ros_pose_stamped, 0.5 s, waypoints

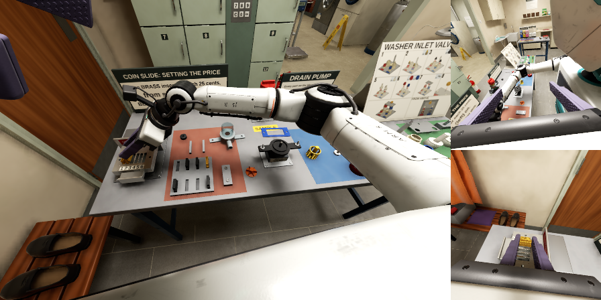R 485 210 97, 8 77 -63, 99 -11 0, 31. L 295 73 426, 7 -89 -45, -100 -9 2, 128. Base. Head -13 52. Camera 144 -17 451, 61 -14 -78, -22 -98 0
right_pose: {position: {x: 0.4845, y: 0.2103, z: 0.0973}, orientation: {x: -0.671, y: -0.602, z: -0.321, w: 0.289}}
right_gripper: {position: 0.0314}
left_pose: {position: {x: 0.2947, y: 0.0725, z: 0.4264}, orientation: {x: 0.634, y: -0.568, z: 0.381, w: 0.361}}
left_gripper: {position: 0.1280}
base: {forward: 0.0000, left: 0.0000, turn_left: 0.000}
head: {pan: -0.221, tilt: 0.900}

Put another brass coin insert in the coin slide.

right_pose: {position: {x: 0.4848, y: 0.2104, z: 0.0788}, orientation: {x: -0.672, y: -0.602, z: -0.320, w: 0.288}}
right_gripper: {position: 0.0000}
left_pose: {position: {x: 0.2948, y: 0.0726, z: 0.4263}, orientation: {x: 0.634, y: -0.568, z: 0.381, w: 0.361}}
base: {forward: -0.0001, left: 0.0000, turn_left: 0.000}
